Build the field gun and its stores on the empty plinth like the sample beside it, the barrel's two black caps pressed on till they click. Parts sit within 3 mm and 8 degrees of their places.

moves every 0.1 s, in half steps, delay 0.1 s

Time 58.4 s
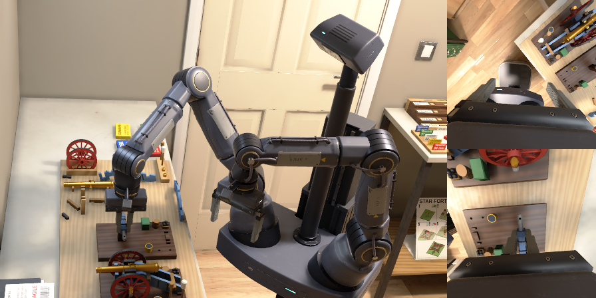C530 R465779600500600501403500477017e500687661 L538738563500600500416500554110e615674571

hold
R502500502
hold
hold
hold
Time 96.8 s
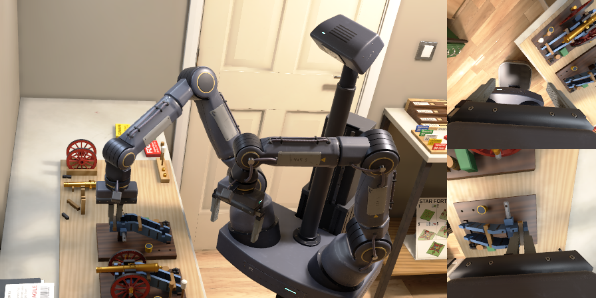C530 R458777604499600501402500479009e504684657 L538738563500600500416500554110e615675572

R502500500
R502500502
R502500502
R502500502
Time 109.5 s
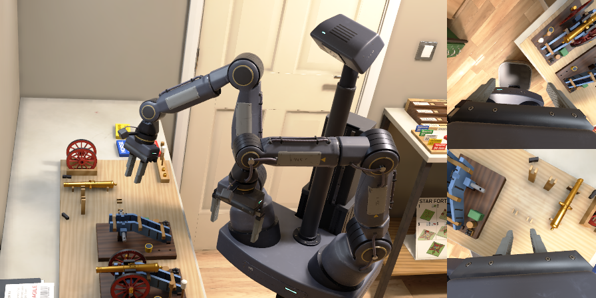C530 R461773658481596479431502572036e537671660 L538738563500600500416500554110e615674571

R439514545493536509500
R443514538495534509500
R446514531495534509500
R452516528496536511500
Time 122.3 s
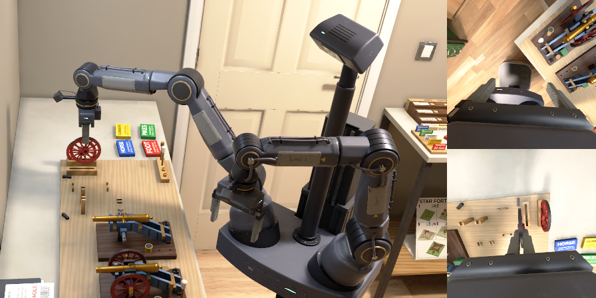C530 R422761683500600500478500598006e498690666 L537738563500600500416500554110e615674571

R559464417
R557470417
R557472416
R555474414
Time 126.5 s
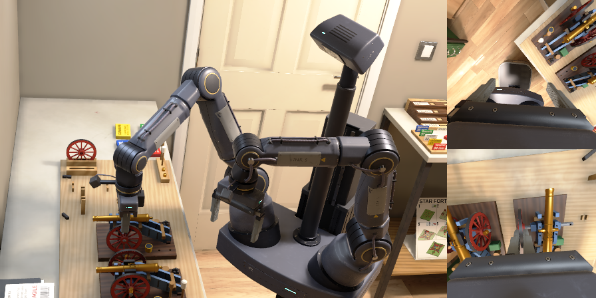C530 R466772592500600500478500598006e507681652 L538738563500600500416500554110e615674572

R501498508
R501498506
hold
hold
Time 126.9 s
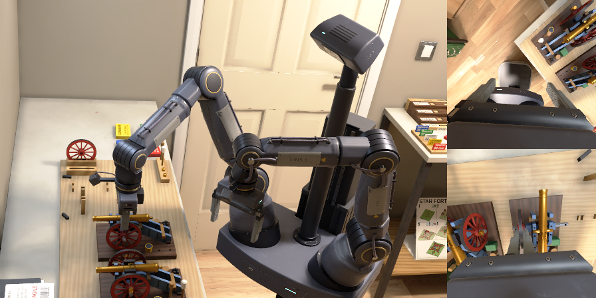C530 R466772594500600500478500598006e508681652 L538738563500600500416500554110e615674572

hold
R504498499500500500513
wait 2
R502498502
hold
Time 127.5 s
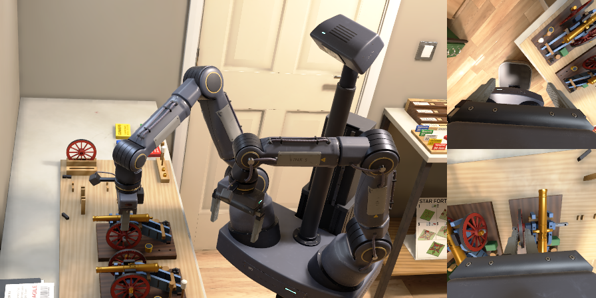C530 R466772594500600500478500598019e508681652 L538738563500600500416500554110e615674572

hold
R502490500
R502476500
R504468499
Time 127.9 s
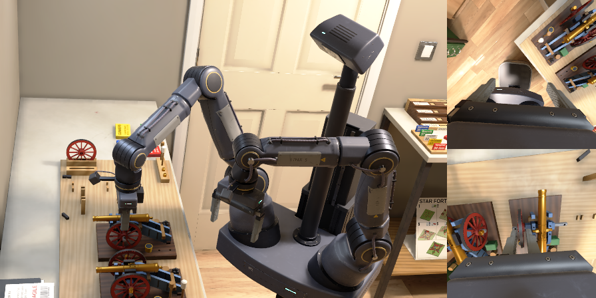C530 R466770594500600500478500598019e508681653 L538738563500600500416500554110e615674572

R504468499
R498468511
R490464528
R480466552500500500503
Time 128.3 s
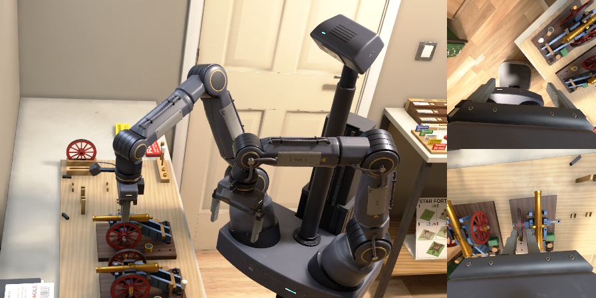C530 R465763596500600500478500598019e511680654 L538738562500600500416500554110e615674572

R468472576
R459480592
R457484596
R458488598
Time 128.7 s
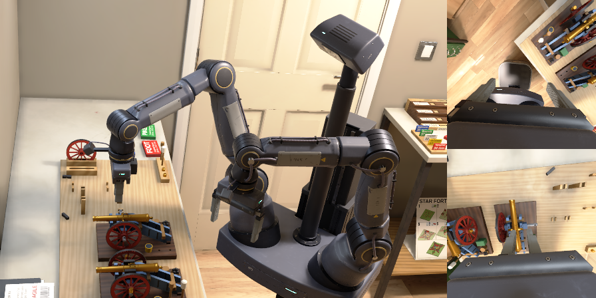C530 R457758612500600500478500598022e516677658 L538738563500600500416500554110e615674572

R459490596500500500497
R457494596
R456494599
R458496598502500502500
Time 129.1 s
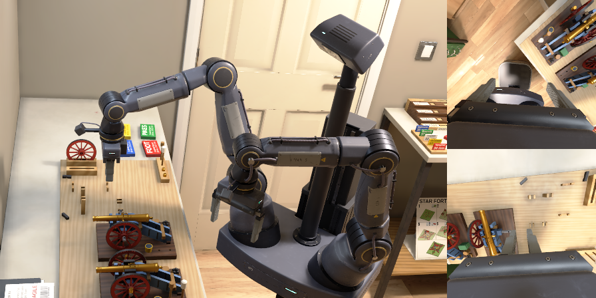C530 R447757633500600499478501598019e518677660 L538738563500600500416500554110e615674571

R459498596
R458500598
R457500596e468518513
R456502601
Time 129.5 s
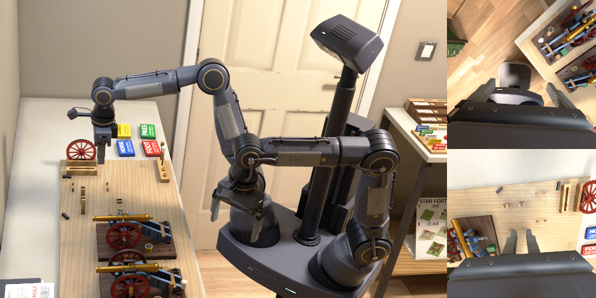C530 R437757654500600500478500598019e514679661 L538738563500600500416500554110e615674571

R459504596500500500503
R459504596
R458506598
R456510599500500502497
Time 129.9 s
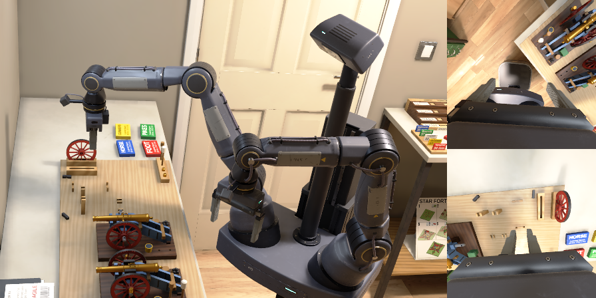C530 R427758675500600500478500598022e505685665 L538738562500600500416500554110e615674571

R459512594
R464514587
R468518574
R477522557
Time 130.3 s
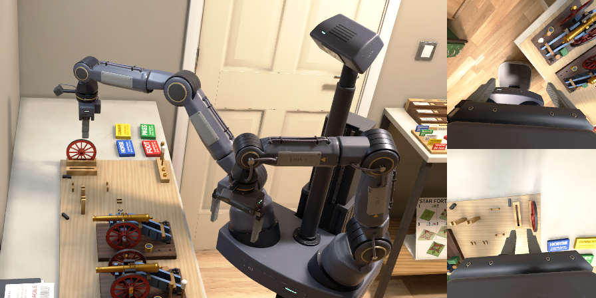C530 R418761695500600500478501598020e494696671 L537738563500600500416500554110e615674571

R484526539
R493520521
R499508508
R502498502
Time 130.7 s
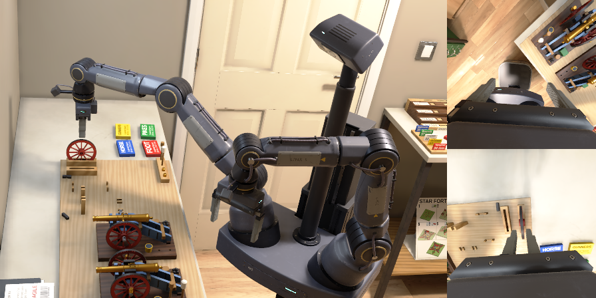C530 R414766702500600500478500598019e488704675 L537738563500600500416500554110e615674571

R502498500502500500503
R502498500
hold
hold
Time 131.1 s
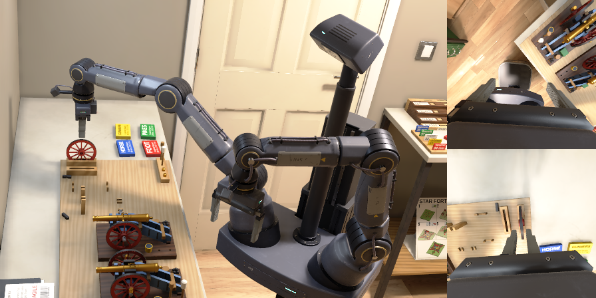C530 R414766702500600501478499598019e488704675 L538738563500600500416500554110e615674571

R504498499498500500503
R504498499498500500497
hold
R502498502
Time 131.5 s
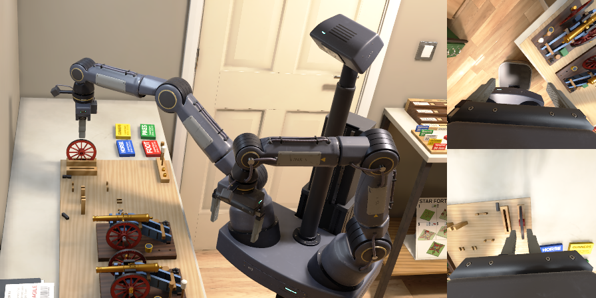C530 R414766702500600500478500598020e488704675 L538738563500600500416500554110e615674571

hold
hold
R502520502502500502500
R502540502
R502542502500500500503
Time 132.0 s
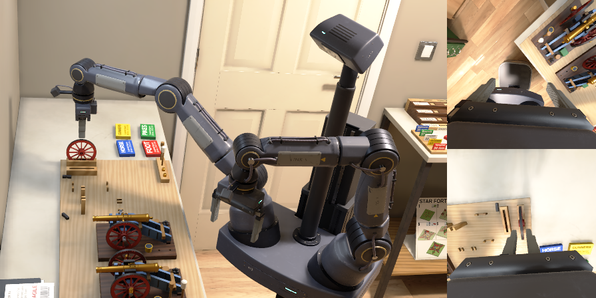C530 R414768702500600500478500598019e488704675 L538738563500600500416500554110e615674571

R502532502
R502516502
R504504499
hold
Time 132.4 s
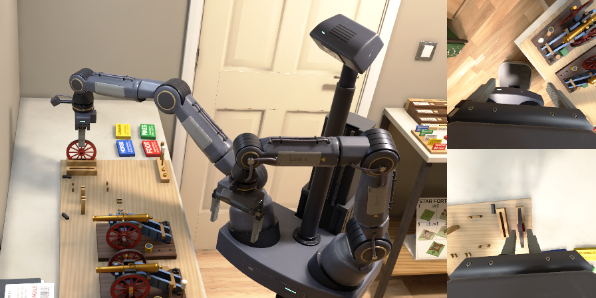C530 R414775702500600500478500598022e487706675 L537738563500600500416500554110e615674571

R502496500500500500478
hold
hold
hold
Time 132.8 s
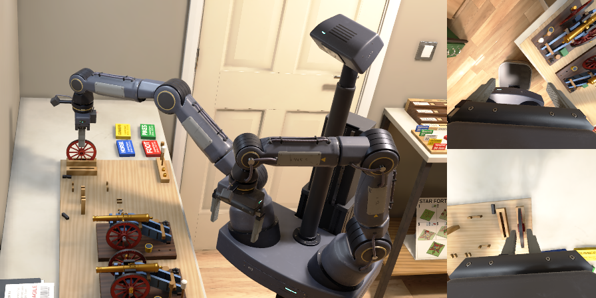C530 R414775702500600500478500598015e487706675 L538738563500600500416500554110e615674571

hold
hold
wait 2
R504480501
R504462501
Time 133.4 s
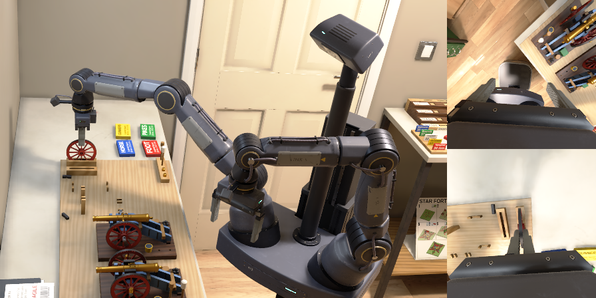C530 R414775702500600500478500598006e487706675 L538738563500600500416500554110e615674571

R504454499
R504458497
R512462486
R521464468
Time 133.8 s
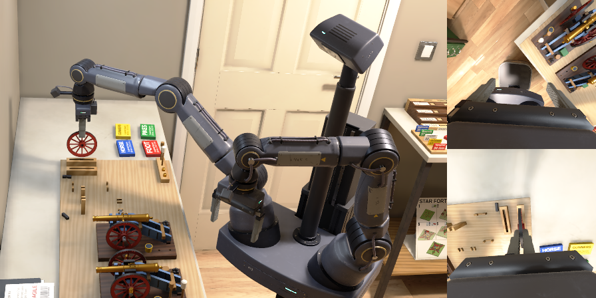C530 R414766702500600501478500598006e488704675 L538738563500600500416500554110e615674571

R535466443
R546474423
R552482412
R554490412
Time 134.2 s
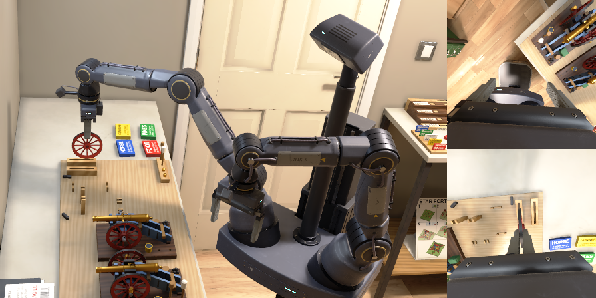C530 R422760688500600501478499598006e496693669 L538738562500600500416500554110e615674571

R554494412
R554496410
R554498410
R554502410
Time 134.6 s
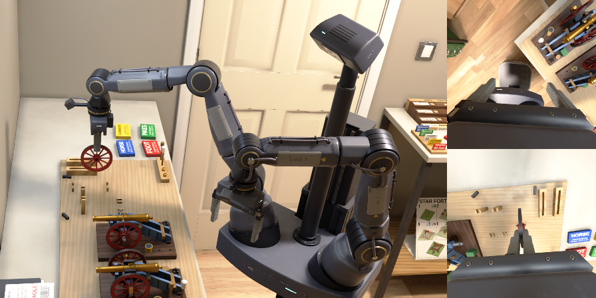C530 R434760669500600501478499598006e508682664 L538738563500600500416500554110e615674571

R554504412
R554506412
R554508412
R554512410
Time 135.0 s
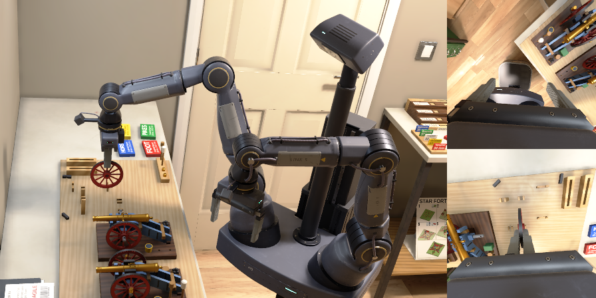C530 R445761650500600501478499598006e518677662 L538738563500600500416500554110e615674571

R551516415
R547520419
R540524435
R532526450
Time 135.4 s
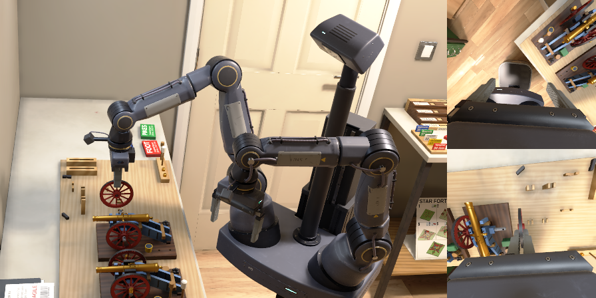C530 R455765632500600501478499598006e521676661 L537738563500600500416500554110e615674571

R521528468
R510526486
R506514497
hold
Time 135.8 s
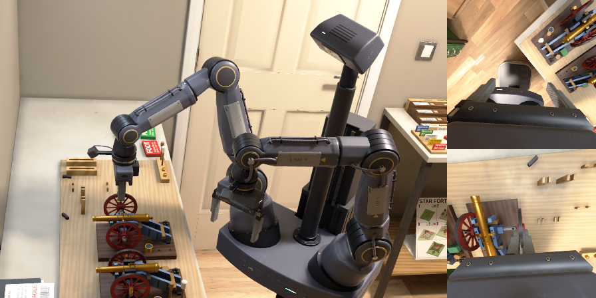C530 R459771626500600501478500598006e519676660 L537738563500600500416500554110e615674571

R502498502
hold
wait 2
R502498500
R502498498
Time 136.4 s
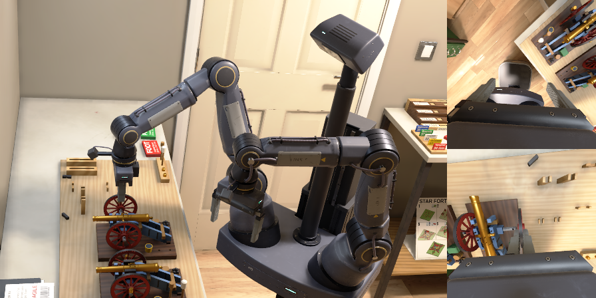C530 R459772626500600500478500598006e519676660 L538738563500600500416500554110e615674571

R503498495
R503496495
R505498493
R505498491
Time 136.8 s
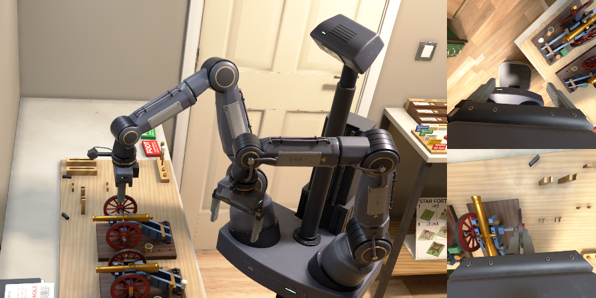C530 R459771625500600500478500598006e519677660 L538738563500600500416500554110e615674571

R504498489
R506498487
R508498485
R507498479
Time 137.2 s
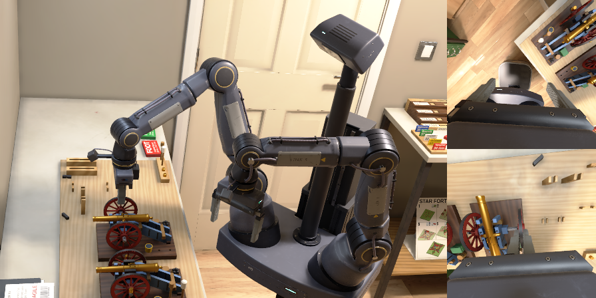C530 R459772622500600500478500598006e518677660 L538738563500600500416500554110e615674571

R508498476
R507498481
R506498487
R505498491
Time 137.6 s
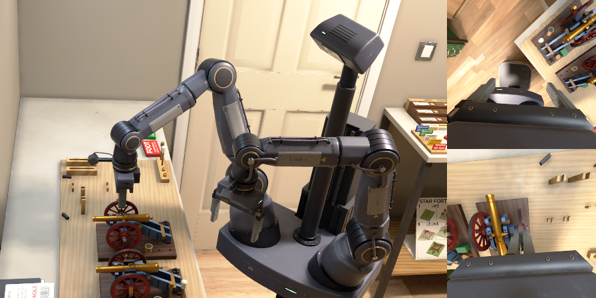C530 R460771618500600501478499598006e517677659 L538738562500600500416500554110e615674571

R503498495
hold
R502498500
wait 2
R502498500500500502513
hold
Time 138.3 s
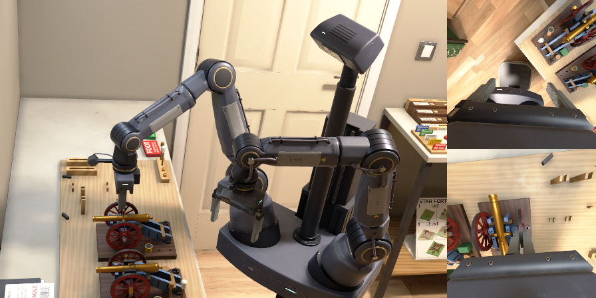C530 R460771617500600500478500598006e517677659 L538738563500600500416500554110e615674571

hold
hold
hold
R504498501
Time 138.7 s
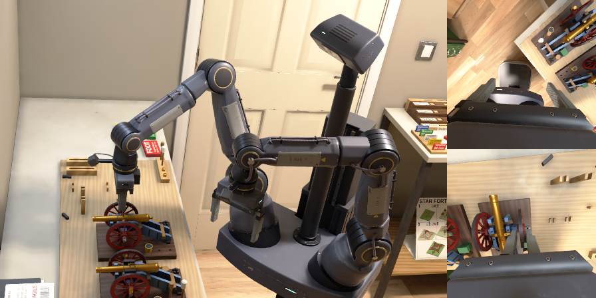C530 R460771617500600501478499598019e517677659 L538738563500600500416500554110e615674571

R504490501
R502478502
R502468500
R504468499
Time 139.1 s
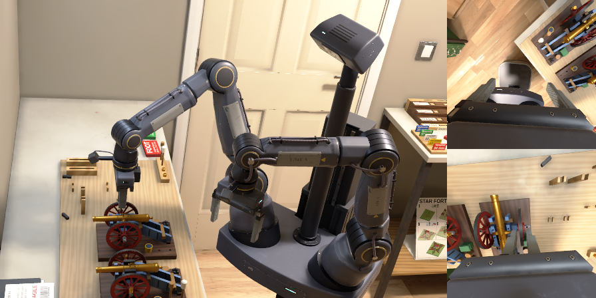C530 R460769617499600501478499598019e518677659 L538738563500600500416500554110e615674571

R506468511500506500500
R513468528500514500500
R523474555500522500507
R532488582500526500500
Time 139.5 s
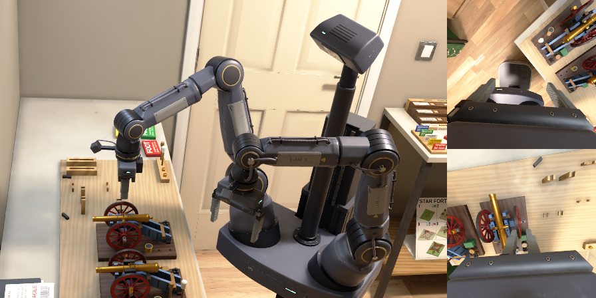C530 R462762621500600501485499599019e522675661 L537738562500600500416500554110e615674571

R536500595500524500500
R539510601500522500500e565486501
R539514599500520500500
R539518603500518500500
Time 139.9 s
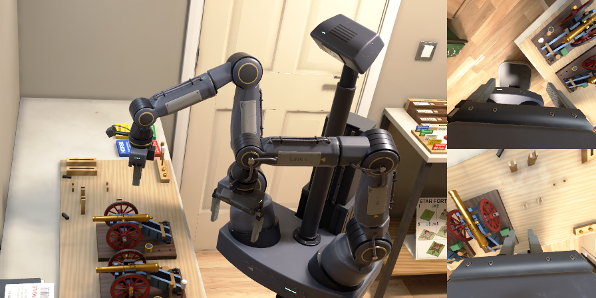C530 R469763641500600500503500600026e536672664 L538738563500600500416500554110e615674571

R539520599500516500500
R539524599500518500500
R538528597502518500500
R538530597502518500500
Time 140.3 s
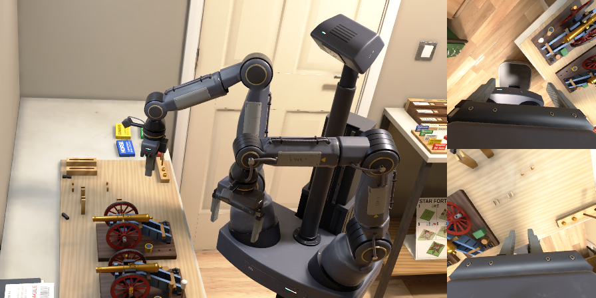C530 R477768663500600500516500599026e545671662 L538738563500600500416500554110e615674571

R538532597500520500500
R536536597500520500500
R533538586502520500500
R529540574502522500500
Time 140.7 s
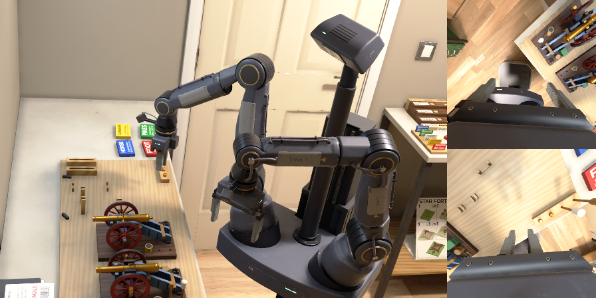C530 R484776684500600500530500595026e544671660 L538738563500600500416500554110e615674571

R521538555500520500500
R514536534500514500500
R509526517
R505510505502502500500
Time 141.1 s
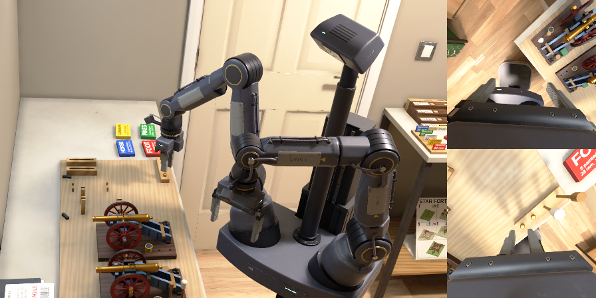C530 R488784694500600500542500591026e535672661 L538738563500600500416500554110e615674571

hold
hold
hold
R500516500
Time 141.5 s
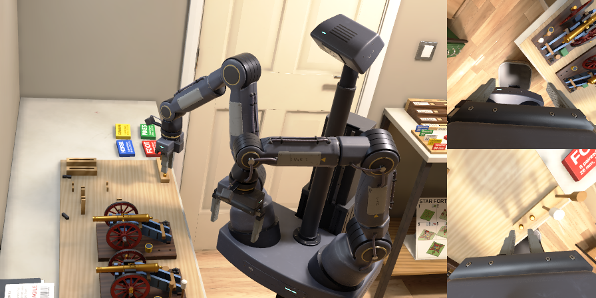C530 R488785694500600501542499591026e534672661 L538738563500600500416500554110e615674571

R500530500
R502532500
R502524502
R504512501
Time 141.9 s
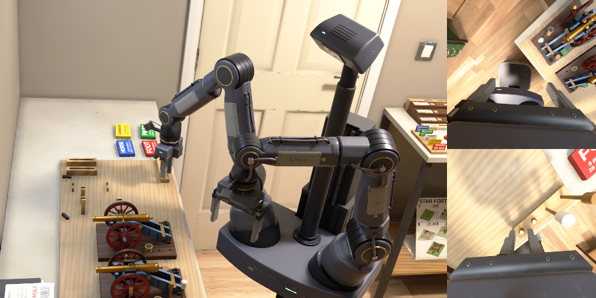C530 R488791694501600500542499591026e529673662 L537738563500600500416500554110e615674571

hold
hold
R502498500498500502474
hold
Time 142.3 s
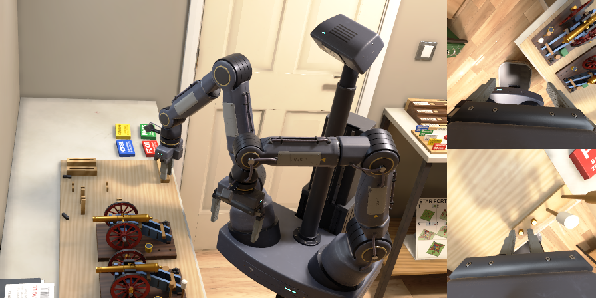C530 R488792694500600500542500591026e528674662 L538738563500600500416500554110e615674571

R502498500500500500500
hold
hold
hold
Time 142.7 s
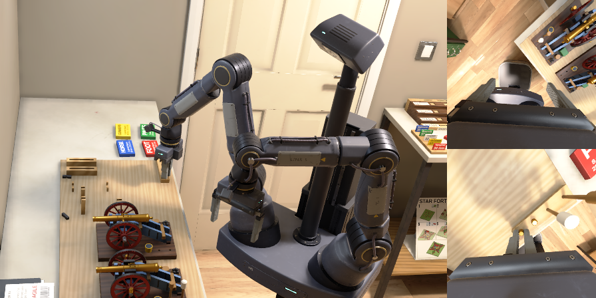C530 R488792694500600500542500591010e528674662 L538738563500600500416500554110e615674571

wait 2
R502488502
R502478502
R502472500
R500470498500502500500
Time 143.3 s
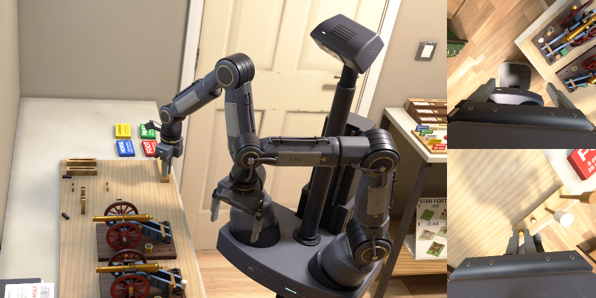C530 R488789694500600500542500591010e529673662 L538738563500600500416500554110e615674571

R490466488500510500500
R475460474500518500500
R458456454500522500500
R445456438500524500500
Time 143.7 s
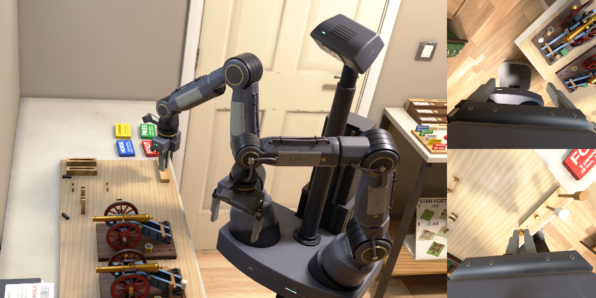C530 R484781690500600500550500587010e535672661 L538738563500600500416500554110e615674571

R439460427500524500500
R440462421500524500500
R445466416498522502500
R451468415498520502500
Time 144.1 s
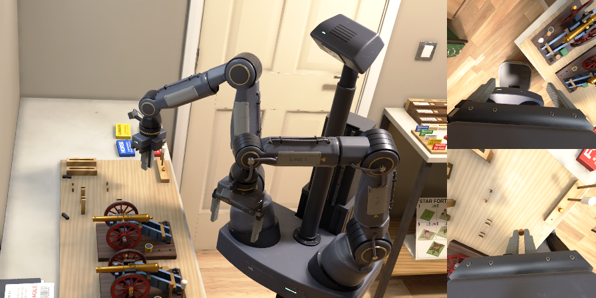C530 R470773674500600501564499577010e536672662 L537738563500600500416500554110e615674571

R454468408498520500500
R460470407500518500500
R468472404500518500500
R475474401498520500500
